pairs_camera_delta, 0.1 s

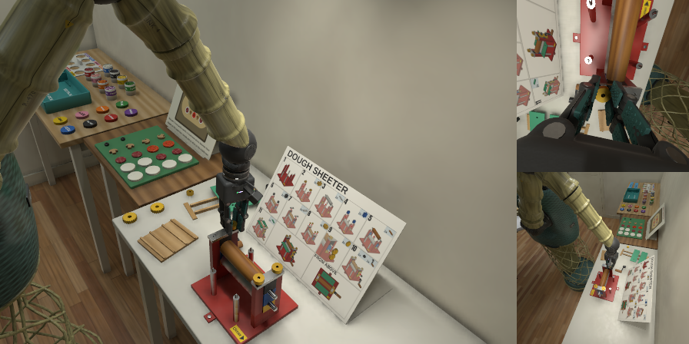R -66 130 1068, -9 83 56, -88 20 -43, 21. Base. Camera 913, 3 -82 -58

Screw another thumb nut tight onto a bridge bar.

position x=+0 y=+0 z=+0 rotation rx=+0.0 ry=-0.3 rz=+0.4 grip=+12 | base forward=+0 left=+0 turn_left=+0.0
